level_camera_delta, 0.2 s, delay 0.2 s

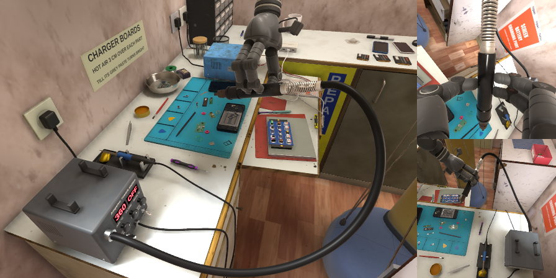R 107 311 508, -12 80 -59, -66 -51 -55, 26, tips 0 -26 159, 15 21 159, -15 22 160. Base. Camera 1382, -2 66 75, 100 4 0

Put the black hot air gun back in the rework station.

R438482440530468514485t500513495i500488493m500490496 B500500500
